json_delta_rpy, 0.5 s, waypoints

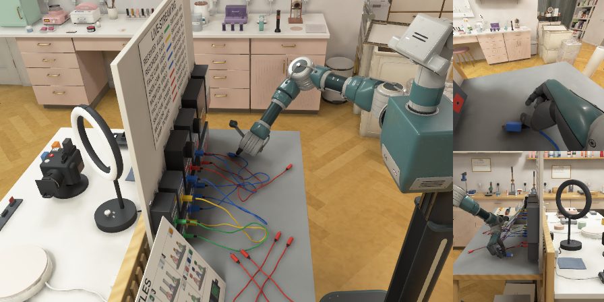R 510 -438 19, 45 -40 -80, -65 -76 1, 8, tips 15 30 124, 16 64 125, 6 43 74, -10 40 66, -21 39 60. Base. Camera 577 896 972, 0 -81 -58, -100 3 -3

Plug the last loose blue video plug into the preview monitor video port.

{"arm": {"position": {"x": 14.5, "y": 8.7, "z": 22.4}, "rotation": {"roll": 0.2, "pitch": 0.1, "yaw": 9.1}, "grip": 0.09, "thumb": {"thumb_x": 0.1, "thumb_y": -0.4, "thumb_z": 0.5}, "index": {"index_x": -0.6, "index_y": -0.3, "index_z": 0.6}, "middle": {"middle_x": 0.0, "middle_y": 0.0, "middle_z": 0.4}, "ring": {"ring_x": 0.0, "ring_y": 0.0, "ring_z": 0.5}, "little": {"little_x": 0.0, "little_y": 0.0, "little_z": 0.7}}, "base": {"forward": 0.2, "left": -0.1, "turn_left": 0.0}}
